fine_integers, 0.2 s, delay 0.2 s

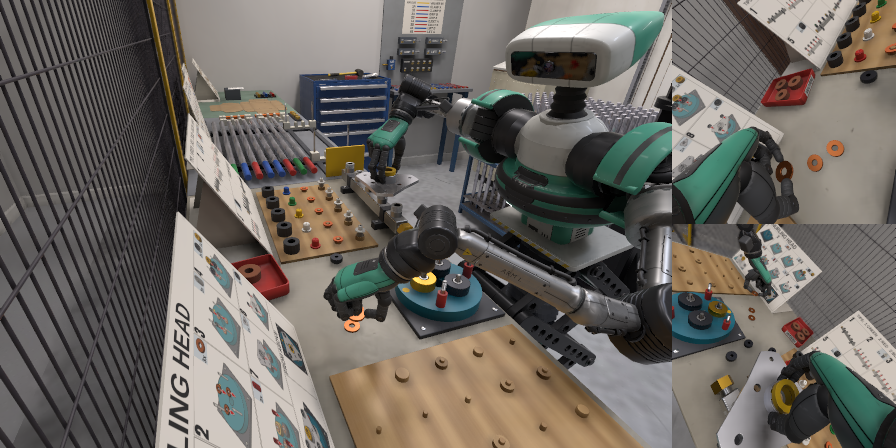R 406 -167 155, 0 1 -100, 90 44 0, 39, tips 15 19 124, 24 73 125, 6 74 125, -10 43 55, -22 42 51. L 623 176 51, 1 0 -100, -83 56 -1, 14, tips 17 -27 106, 18 -67 108, 6 -45 64, -10 -43 57, -22 -41 52. Base. Camera 807 591 480, -29 -83 -48, -95 32 1
40648,-16716,15535,-16585,-26667,-97,3922,1523,1909,12409,2366,7295,12497,625,7366,12528,-996,4340,5541,-2191,4190,5077,62332,17639,5083,-14719,27701,-116,1406,1725,-2687,10645,1767,-6703,10773,649,-4484,6399,-961,-4263,5699,-2178,-4130,5170,0,0,0

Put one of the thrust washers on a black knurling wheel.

40607,-16702,15651,-16587,-26672,-98,2425,1876,5306,11308,2192,5508,12016,597,5774,12026,-1013,4368,5518,-2152,4188,5077,54384,14283,9143,-11964,28973,44,0,1737,-3014,10540,1777,-6387,10654,651,-4492,6399,-969,-4282,5694,-2121,-4048,5229,-1,0,-3
